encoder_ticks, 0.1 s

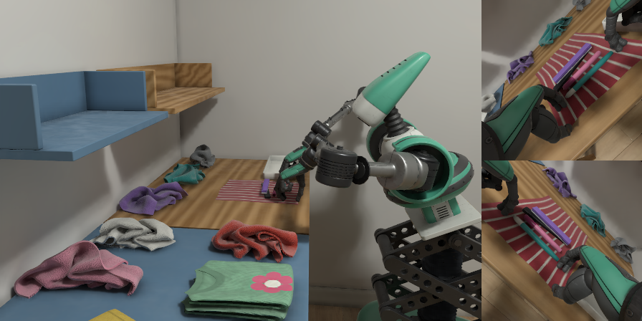R joints 6 118 24 140 75 -50 63, 494 -190 20, 0 0 -100, 98 20 0, 33, tips 15 23 124, 24 72 126, 6 71 125, -10 40 66, -21 39 60. L joints 126 39 -93 130 62 -81 82, 496 20 15, 0 0 -100, -98 20 0, 34, tips 15 -22 124, 24 -72 125, 6 -71 125, -10 -40 66, -21 -39 60. Torso joints 55. Base. Camera 437 1544 511, 15 -96 -23, -99 -15 0
2117,3386,2317,3642,2899,1483,2770,33,15,23,124,24,72,126,6,71,125,-10,40,66,-21,39,60,3477,2495,985,3524,2758,1129,2981,34,15,-22,124,24,-72,125,6,-71,125,-10,-40,66,-21,-39,60,55,0,0,2048

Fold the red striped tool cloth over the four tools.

2115,3387,2317,3639,2903,1484,2764,33,15,23,124,23,72,125,6,71,125,-10,40,66,-21,39,59,3476,2495,984,3524,2756,1130,2982,35,15,-22,124,24,-72,125,6,-72,125,-10,-40,66,-21,-39,59,55,0,0,2048
